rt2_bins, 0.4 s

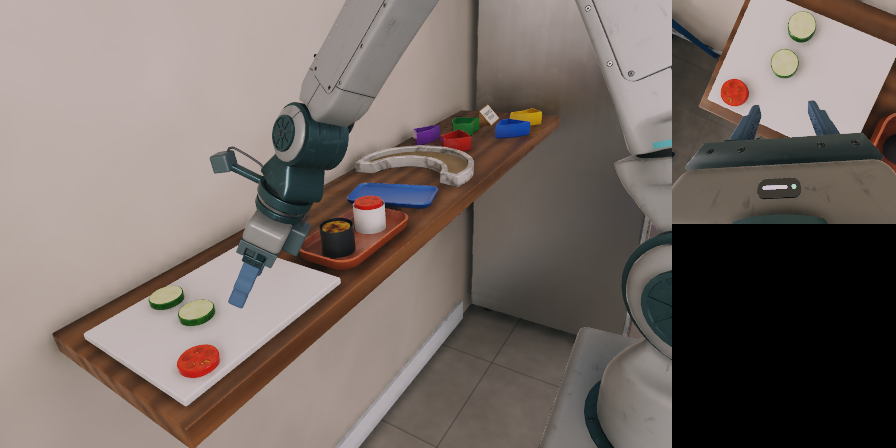R 557 38 75, 45 21 -87, 42 -91 1, 68. Camera 115 419 414, 54 -73 -43, -83 -56 -10

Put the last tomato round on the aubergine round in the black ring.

0 124 189 124 128 130 154 97
